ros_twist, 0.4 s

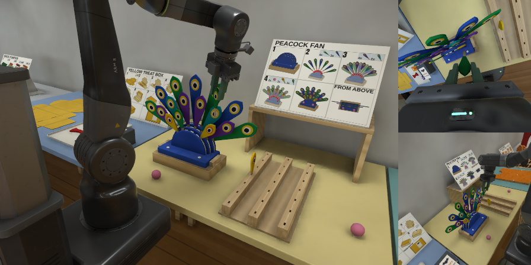R 431 -116 334, 17 24 -96, -35 -89 -28, 29. Base. Camera -319 -504 557, 79 47 -40, 53 -85 3

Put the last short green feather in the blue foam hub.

twist: {linear: {x: -0.014, y: 0.150, z: -0.159}, angular: {x: 0.02, y: -0.51, z: 0.63}}
gripper: {position: 0.027}
cmd_vel: {linear: {x: 0.000, y: 0.000}, angular: {z: 0.000}}
